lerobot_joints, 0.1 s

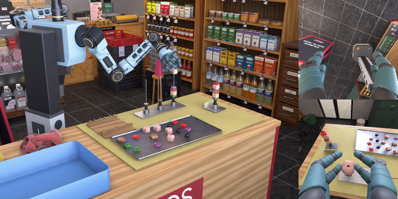R joints 29 0 33 110 -62 -99 128, 369 -575 246, -16 -74 -65, -98 21 0, 26, tips 19 -21 131, 19 21 131, -19 21 131, -19 -22 131. L joints 124 75 -110 111 102 -98 126, 419 342 303, 0 0 -100, 0 -100 0, 112, tips 19 66 131, 19 -66 131, -19 -66 131, -19 66 131. Torso joints 821. Base. Camera -1313 -1493 751, 79 51 -34, 55 -84 0
{"right_j1.pos": 28.8, "right_j2.pos": 0.0, "right_j3.pos": 32.8, "right_j4.pos": 110.5, "right_j5.pos": -61.6, "right_j6.pos": -98.6, "right_j7.pos": 128.5, "right_grip.pos": 23, "right_thumb_x.pos": 18.6, "right_thumb_y.pos": -21.1, "right_thumb_z.pos": 131.0, "right_index_x.pos": 18.6, "right_index_y.pos": 20.6, "right_index_z.pos": 131.1, "right_middle_x.pos": -18.6, "right_middle_y.pos": 21.4, "right_middle_z.pos": 131.2, "right_ring_x.pos": -18.6, "right_ring_y.pos": -21.6, "right_ring_z.pos": 131.3, "left_j1.pos": 123.6, "left_j2.pos": 74.9, "left_j3.pos": -110.5, "left_j4.pos": 111.2, "left_j5.pos": 102.3, "left_j6.pos": -98.1, "left_j7.pos": 125.6, "left_grip.pos": 100, "left_thumb_x.pos": 18.6, "left_thumb_y.pos": 66.1, "left_thumb_z.pos": 131.0, "left_index_x.pos": 18.6, "left_index_y.pos": -66.1, "left_index_z.pos": 131.0, "left_middle_x.pos": -18.6, "left_middle_y.pos": -66.1, "left_middle_z.pos": 131.0, "left_ring_x.pos": -18.6, "left_ring_y.pos": 66.1, "left_ring_z.pos": 131.0, "t1.pos": 821.2, "forward.pos": 0.0, "left.pos": 0.0, "turn_left.pos": 0.0}

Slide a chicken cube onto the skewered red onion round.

{"right_j1.pos": 25.9, "right_j2.pos": -1.7, "right_j3.pos": 34.0, "right_j4.pos": 109.4, "right_j5.pos": -60.5, "right_j6.pos": -95.6, "right_j7.pos": 131.9, "right_grip.pos": 23, "right_thumb_x.pos": 18.6, "right_thumb_y.pos": -21.2, "right_thumb_z.pos": 131.1, "right_index_x.pos": 18.6, "right_index_y.pos": 21.0, "right_index_z.pos": 131.5, "right_middle_x.pos": -18.6, "right_middle_y.pos": 14.9, "right_middle_z.pos": 129.5, "right_ring_x.pos": -18.6, "right_ring_y.pos": -14.3, "right_ring_z.pos": 129.3, "left_j1.pos": 123.6, "left_j2.pos": 74.9, "left_j3.pos": -110.5, "left_j4.pos": 111.2, "left_j5.pos": 102.3, "left_j6.pos": -98.1, "left_j7.pos": 125.6, "left_grip.pos": 100, "left_thumb_x.pos": 18.6, "left_thumb_y.pos": 66.1, "left_thumb_z.pos": 131.0, "left_index_x.pos": 18.6, "left_index_y.pos": -66.1, "left_index_z.pos": 131.0, "left_middle_x.pos": -18.6, "left_middle_y.pos": -66.1, "left_middle_z.pos": 131.0, "left_ring_x.pos": -18.6, "left_ring_y.pos": 66.1, "left_ring_z.pos": 131.0, "t1.pos": 821.2, "forward.pos": 0.0, "left.pos": 0.0, "turn_left.pos": 0.0}
